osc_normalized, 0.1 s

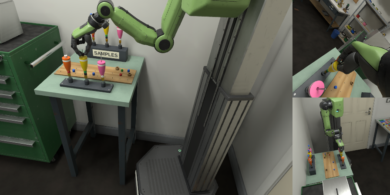R 513 -180 176, 4 -9 -99, 100 5 4, 8, tips 15 36 124, 24 59 125, 6 59 125, -10 41 61. Base. Camera 360 676 548, -14 -80 -59, -99 13 7

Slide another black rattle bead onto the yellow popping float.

[-0.001, 0.000, -0.007, 0.000, 0.000, 0.000, 0.85, 0.001, -0.010, 0.003, 0.000, 0.000, 0.000, 0.000, 0.011, 0.004, 0.000, 0.000, 0.000, 0.000, 0.000, 0.000]
